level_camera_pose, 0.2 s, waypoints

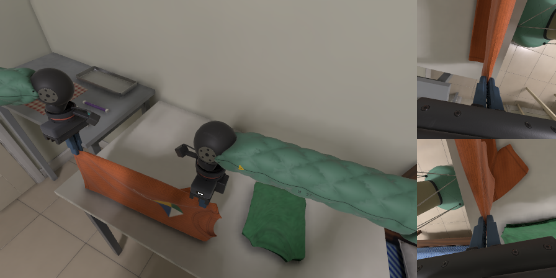R 34 521 278, -3 99 -10, 37 10 92, 4. L -356 520 430, -4 100 -9, -37 -9 -93, 4. Base. Camera 711, 6 71 70, 100 -9 0
R509630319497599490537510592004 L411630357496600491463491407004 B500500500

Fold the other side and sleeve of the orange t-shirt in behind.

R508630319497599490537510592004 L411630357496599491463490407000
